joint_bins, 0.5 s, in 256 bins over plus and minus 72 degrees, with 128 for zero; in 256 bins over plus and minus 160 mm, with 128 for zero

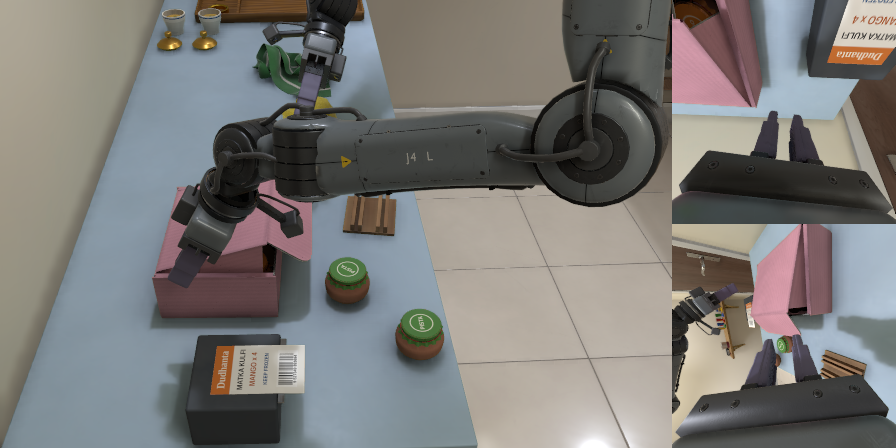R joints 53 42 -119 91 4 10 -63, 347 -65 195, 10 79 -60, 20 -61 -77, 26. L joints -12 24 -16 95 -6 -50 34, 432 285 162, 48 5 -88, -4 100 3, 20. Torso joints 748. Base. Camera 147 880 754, 12 -77 -63, -99 -16 1

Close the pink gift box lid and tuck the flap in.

109 106 124 83 153 158 90 69 128 128 128 128 128 128 128 54 128 128 128 128
